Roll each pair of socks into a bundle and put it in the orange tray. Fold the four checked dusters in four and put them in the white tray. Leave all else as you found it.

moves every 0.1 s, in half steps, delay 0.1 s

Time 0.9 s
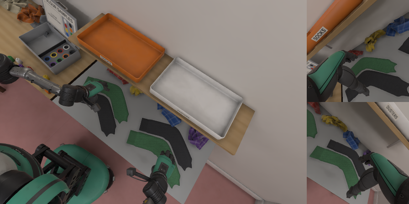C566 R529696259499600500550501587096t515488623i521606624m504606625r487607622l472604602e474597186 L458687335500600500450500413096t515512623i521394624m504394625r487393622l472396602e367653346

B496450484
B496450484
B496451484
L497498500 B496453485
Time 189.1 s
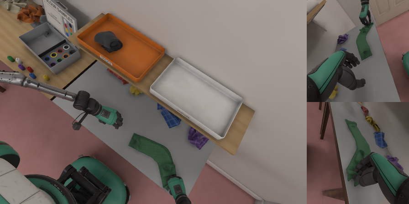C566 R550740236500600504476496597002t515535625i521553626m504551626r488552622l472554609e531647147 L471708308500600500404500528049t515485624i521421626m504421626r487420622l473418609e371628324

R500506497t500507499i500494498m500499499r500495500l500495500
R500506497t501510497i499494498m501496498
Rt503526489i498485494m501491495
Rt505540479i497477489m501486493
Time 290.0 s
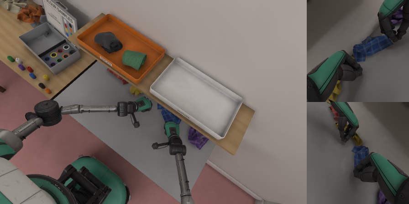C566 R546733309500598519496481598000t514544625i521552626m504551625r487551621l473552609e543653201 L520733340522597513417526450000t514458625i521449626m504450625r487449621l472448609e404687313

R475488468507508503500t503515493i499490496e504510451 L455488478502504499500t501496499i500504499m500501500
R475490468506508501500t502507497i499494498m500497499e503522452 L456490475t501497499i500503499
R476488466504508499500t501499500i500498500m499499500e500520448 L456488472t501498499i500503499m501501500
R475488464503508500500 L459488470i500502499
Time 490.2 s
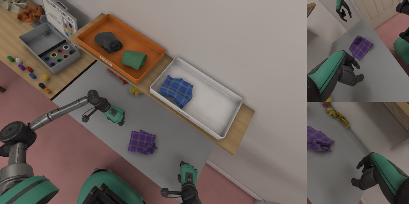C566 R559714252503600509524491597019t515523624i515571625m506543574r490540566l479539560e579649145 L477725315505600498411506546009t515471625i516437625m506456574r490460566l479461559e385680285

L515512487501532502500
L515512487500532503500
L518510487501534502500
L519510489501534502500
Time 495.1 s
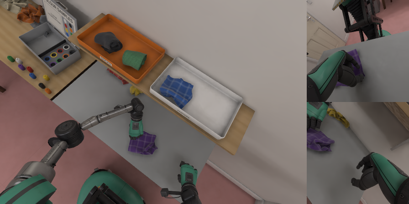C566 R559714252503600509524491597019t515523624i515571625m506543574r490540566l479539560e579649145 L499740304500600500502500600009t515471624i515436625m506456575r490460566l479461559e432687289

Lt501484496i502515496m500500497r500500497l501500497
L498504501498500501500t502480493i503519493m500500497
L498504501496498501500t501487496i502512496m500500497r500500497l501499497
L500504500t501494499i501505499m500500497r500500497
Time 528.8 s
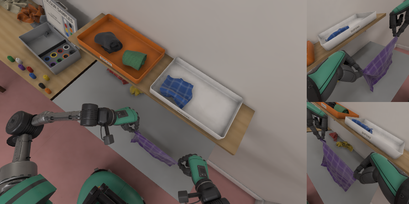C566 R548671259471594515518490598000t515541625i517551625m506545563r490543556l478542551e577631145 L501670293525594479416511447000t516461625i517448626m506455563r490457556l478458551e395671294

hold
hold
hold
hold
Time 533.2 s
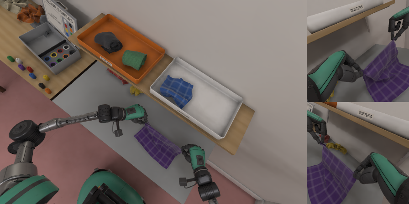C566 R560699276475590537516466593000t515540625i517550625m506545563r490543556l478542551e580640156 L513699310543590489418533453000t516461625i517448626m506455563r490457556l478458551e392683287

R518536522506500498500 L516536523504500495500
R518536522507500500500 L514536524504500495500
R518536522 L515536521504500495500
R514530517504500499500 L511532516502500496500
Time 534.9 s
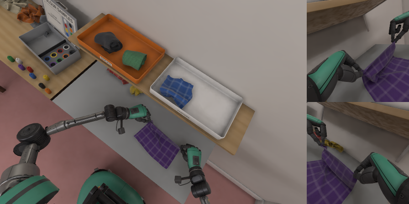C566 R563714280479586547521457588000t515540625i517550625m506545563r490543556l478542551e580663154 L519714317550586490419543460000t516462625i517448626m506455563r490457556l478458551e395689285

R478522469506506498500 L488520479502506496500
R479524470504506499500 L485522479501506494500
R478526472504504499500 L484526480
R477528474503502498500 L484528480500502497500e480496492
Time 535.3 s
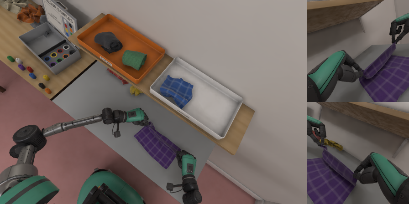C566 R558719272484584552527453584000t515540625i517550625m506545563r490543556l478542551e576671146 L516719312553584488418547466000t516462625i517448626m506455563r490457556l478458551e391689283

R480532478503502498500 L482530478502502496500
R481532479 L482530481
R482526481503500500500 L484526484500500497500
R487518485 L486518488
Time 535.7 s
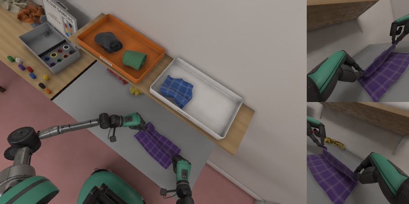C566 R554725267486583554527451583000t515540625i517550625m506545563r490543556l478542551e573676141 L512725308555583489419549468000t515462625i517448626m506455563r490457556l478458551e387689281

R493512493 L493510493
hold
R502500499
hold
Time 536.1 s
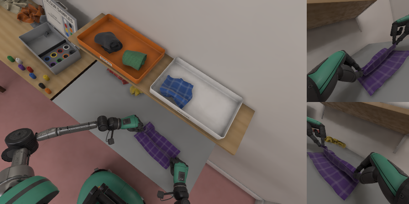C566 R552728266486582555527450582000t515540625i517550625m506545563r490543556l478542551e572678140 L511728307556582489420550467000t515462625i517448626m506455563r490457556l478458551e385689280

hold
hold
R495506496 L494506495
R492512491 L490512490502502499500
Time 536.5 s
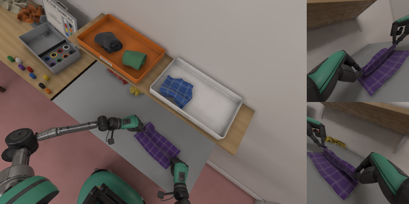C566 R552728265486582555527450582000t515540625i517550625m506545563r490543556l478542551e572678140 L511728306556582489420550467000t515462625i517448626m506455563r490457556l478458551e385689280

R486518488 L485518486
R484522484 L483522485
R483524483 L481524484
R483524483 L483524485
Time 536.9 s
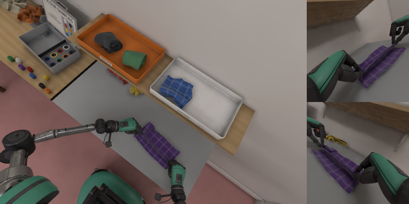C566 R549732263486582555527450582000t515540625i517550625m506545563r490543556l478542551e570680138 L508732304556582489420550469000t515462625i517448626m506455563r490457556l478458551e383689278

R486522488 L486522488
R489518491 L489516491
L494508495
R498502497
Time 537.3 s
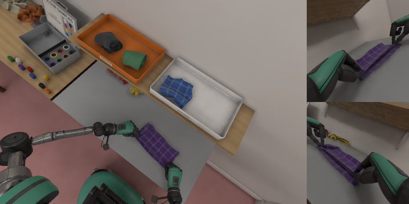C566 R546737260486582555527450582000t515540625i517550625m506545563r490543556l478542551e567683136 L504737301556582489420550468000t515462625i517448626m506455563r490457556l478458551e381690276

L500500500
hold
hold
Ri506472485 L499500498500500503500i506530485
R500500497496500501500t502519491i503482491m500500502r500499502l500499501 L496500498498500504500t502479491i504520491m500501503r500501502l500501501
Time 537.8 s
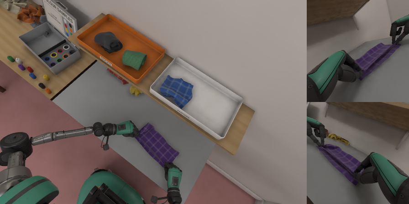C566 R546737260486582555527450582000t515540625i517550625m506545563r490543556l478542551e567683136 L504737301556582489419550468000t515462625i517448626m506455563r490457556l478458551e380690276

R499498496494500502500t501500498i500503499m500500506r500499503l501499503 L496498498498500504500t500499497i500499498m500502507r500502506l501501503
R499498496496502501500t500486500i498520501m500497509r500498508l501497506 L496498501497500507500t500512499i499484500m500501507l501503506
R498498497496500501500t499483500i497519500m500499508r500499505l501498507 L496498501497500507500t500514500i499482500m500501508r500501507l501502507
R499498498494500502500i498516500m500500506 L497498500499502506500t500514501i499483500m500501504
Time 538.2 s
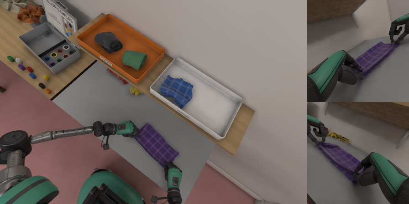C566 R546737259486584552528453584003t515534624i516561626m506543570r490541561l479539556e568682136 L504737301552584487417546468004t515467624i516440625m506456570r490459562l479461556e380688277

R499498498495500503500t500494500i499505499m500500502r500500502 L499498498499502506500t500506500i499494500m500500503r500500502
R499498498495500503500m500500501l500500501 L499498498496500505500t500501500m500499502r500500501l500500501
R500498497494500502500i500499500r500500502l500500501 L497498500496500505500i500501500
R500498497494500502500r500500502 L497498500498500504500
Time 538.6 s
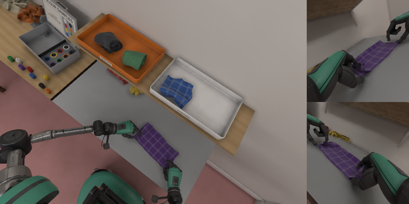C566 R546737259484586549529457586018t515524624i515570625m506543574r490541564l479539559e570680137 L503737300549586485415542467018t515476624i515430625m507457574r490460565l479461559e380687278

L498498501500500503500i500501500
Rr500499501 L500500500
hold
hold
hold
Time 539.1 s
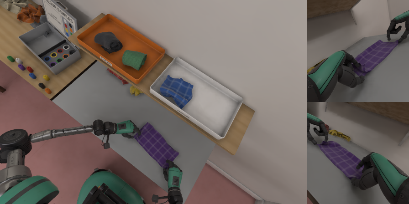C566 R546737258483587547529459586018t515524624i515570625m506543574r490540566l479539560e571678138 L503737300547587485415541467017t515476624i515430625m507456574r490460566l479461559e380687278

R503496491496500501500 L490496502499500506500
R506492481491500501500 L479490505497498509500
R508484477488500504500 L477480509496498512500
R510474479486500505500 L480474509495500513500
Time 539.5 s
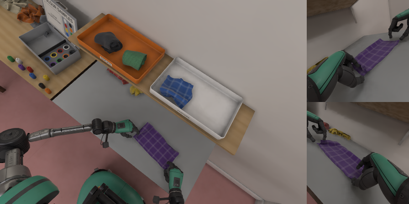C566 R546736256483588544530462588018t515524624i515570625m506543574r490540566l479539560e572676137 L500736301544588484414537466017t515476624i515430625m507456574r490460566l479461559e379685278

R513464484486500505500 L484466511495500513500
R515462490486500505500 L489462512495500511500
R510464493490500502500 L492464510497500509500
R507472495492500503500 L495472506497500507500
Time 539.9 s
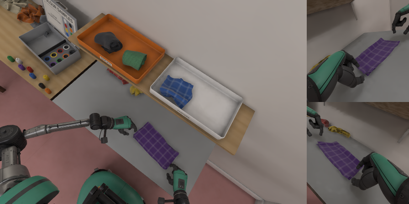C566 R549728252479592534531473591018t515524624i515570625m506543574r490540566l479539560e574667135 L496728304535592481411527464017t515476624i515430625m507456574r490460566l479461559e378680280

R503484498 L498484504498500504500
hold
hold
hold
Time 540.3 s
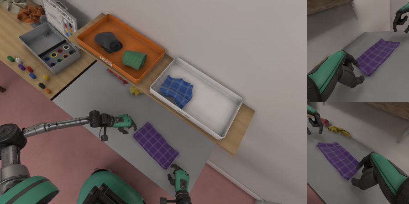C566 R549726252478592532531476592018t515524624i515570625m506543574r490540566l479539560e574664135 L496725304533592480410524464017t515476624i515430625m507456574r490460566l479461559e378679281

R498498511498490497500t500494500i500506500 L500500500498498501500t500506500i500495500
R496498525497482495500t500488500i500512500 L503498500497496502500t500511500i500489500
R494500536494474495500t500484500i500516500e514506544 L507498503495494503500t500516500i500484500
R491500543492470491500t500488500e516504557 L507498503493492505500t500513500i500487500
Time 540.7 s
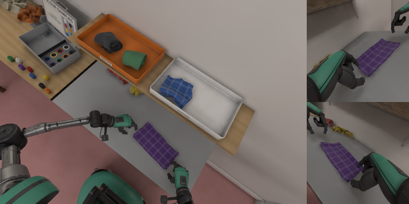C566 R549726255478593528522477595030t515516624i515578625m506543574r490540566l479539560e575665137 L496725304532592479410523462029t515483625i515423626m506456575r490460566l479461559e378679282

R492498547493468490500 L505498504493490505500i500493500
R490498546493466490500i500502500 L505498504495490503500
R490498546492466491500 L506498501495490503500
R489498547492466491500 L506498501493490505500
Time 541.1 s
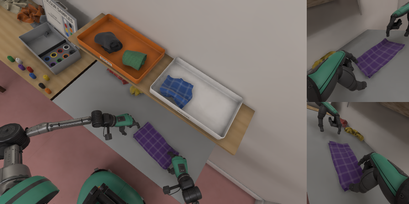C566 R547726263478596518500481598043t515507624i515587625m506543574r490540566l479539560e578666150 L497725305531592477412519456044t515493625i515413626m506456575r490460566l479461559e380680282

R489498547494466492500 L507498503493490505500
R490498546494468492500 L507498503493492505500
R490500546493468490500 L507498503495492503500
R488504545493466490500 L508500501495490503500
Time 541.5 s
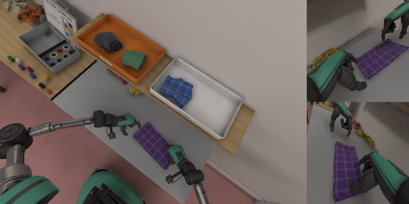C566 R545726274481598506471488595044t515506624i515587625m506543574r490540566l479539560e579668165 L499725305529592475415513448044t515494624i515413626m506456575r490460566l479461559e382681283

R486508544498466490500 L511504502492486503500
R487516541501468487500 L514508502490484502500
R486520539501468487500 L517510503488482501500
R484522540502468489500 L519512503490480502500
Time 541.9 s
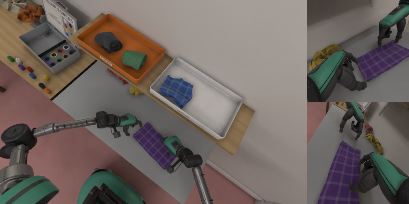C566 R543729284489599500448494585044t515506624i515587625m506543574r490540566l479539560e576671181 L502726306530591472421507439044t515494624i515413626m506456575r490460566l479461559e385684283

R484522540504468488500e475506562 L519512503491480501500
R485522537504468488500e471502559 L517512503490482500500e518514502
R486518532502472489500 L516510501490484500500e516510501
R487514524501480492500 L513506501493488500500
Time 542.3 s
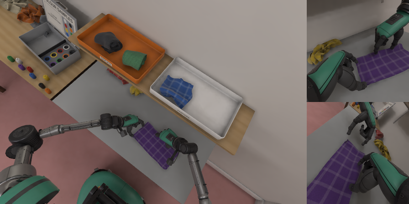C566 R540734292497600500428498570044t515506624i515587625m506543574r490540566l479539560e570673194 L506729307534589469431502428044t515494624i515413626m506456575r490460566l479461559e389688283

R494508512501488494500 L507504500
L503500500500498500500
R500500500500500500500
L499500498
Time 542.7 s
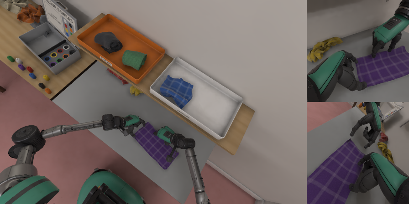C566 R539735295500600500423500564044t515506624i515587625m506543574r490540566l479539560e567673200 L507730307535588469434500425044t515494624i515413626m506456575r490460566l479461559e391689283

hold
hold
R498502497500502500500
R494506495
R490510492501504502500
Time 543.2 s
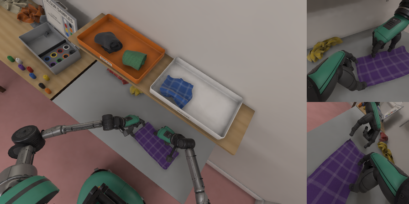C566 R539735295500600500423500564044t515506624i515587625m506543574r490540566l479539560e567673199 L507730307535588469434500425044t515494624i515413626m506456575r490460566l479461559e391689283

R490510492
hold
hold
hold
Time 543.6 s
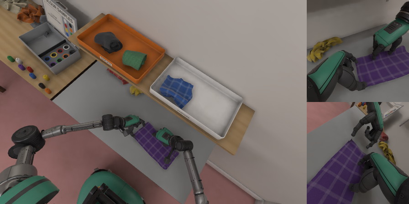C566 R537737293499600501425499566044t515506624i515587625m506543574r490540566l479539560e567674198 L507730307535588469434500425044t515494624i515413626m506456575r490460566l479461559e391689283

R500500500
R500504500
R500508500
R500508500
R500506500
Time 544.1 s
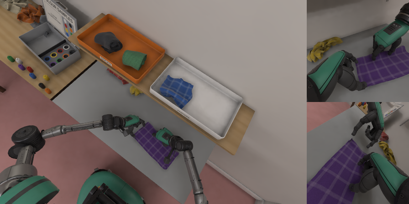C566 R537739293499600501425499566044t515506624i515587625m506543574r490540566l479539560e567675198 L507730307535588469434500425044t515494624i515413626m506456575r490460566l479461559e391689283

R499506498
R499508498
R500508500
R500506500
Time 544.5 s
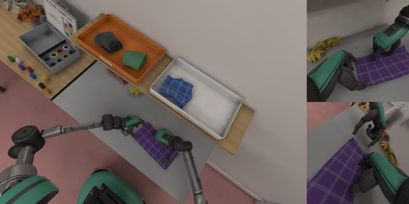C566 R537740293499600501425499566044t515506624i515587625m506543574r490540566l479539560e567676198 L507730307535588469434500425044t515494624i515413626m506456575r490460566l479461559e391689283

hold
R500500500
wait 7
R499502498
R499504498
hold
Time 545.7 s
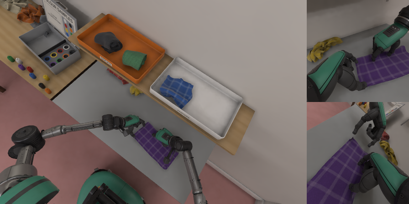C566 R537740293499600501425499566044t515506624i515587625m506543574r490540566l479539560e567676198 L507730307535588469434500425044t515494624i515413626m506456575r490460566l479461559e391689283

R500504500
hold
R502506499
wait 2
R502504499500504500500
R505504497500514503500
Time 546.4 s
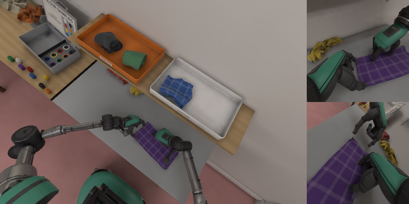C566 R537740293499600501425499566044t515506624i515587625m506543574r490540566l479539560e567676198 L507730306535588469434500425044t515494624i515413626m506456575r490460566l479461559e391689283

R505504494498524504500
R506506491496528505500
R506504491496528505500
R506506491496528505500
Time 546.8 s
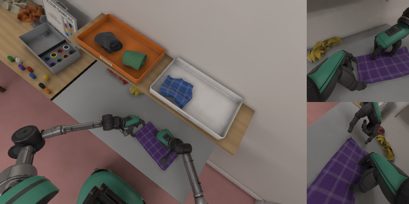C566 R538740292497600499437499578043t514507624i515587625m506543574r490540566l479539560e568675195 L507730306535588469434500425044t515494624i515413626m506456575r490460566l479461559e391689283

R507506493497526507500t502499500
R506504491496526508500
R506504491496528508500t503499500
R504504492499528508500
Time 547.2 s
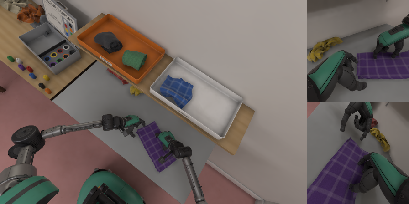C566 R539740290492600496454500589044t514506624i515587625m506543574r490540566l479539560e570675192 L507730307535588469434500425044t515494624i515413626m506456575r490460566l479461559e391689283

R504504492499524508500
hold
hold
R500504497500502500500
